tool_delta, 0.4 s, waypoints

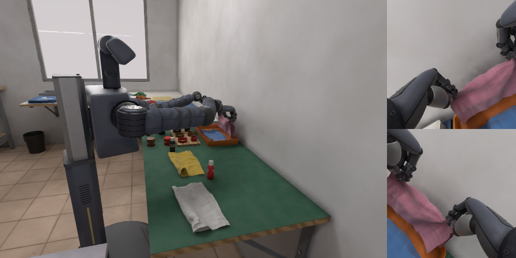R 259 372 1287, 44 89 16, 78 -46 43, 0, tips 18 50 120, 23 59 126, 5 51 124, -13 49 122, -28 51 109. L 213 371 1462, 47 88 8, -85 48 -23, 0, tips 16 -41 123, 23 -52 126, 3 -49 125, -12 -47 122, -28 -49 109. Base. Camera 522, 1 33 95, 100 -3 0

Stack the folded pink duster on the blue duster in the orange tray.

R525380522533506509500t503529480i495473487m500491495r500500500l500500500 L500619524465501505500t506459474i494528485m502511494l500500500 B500500500
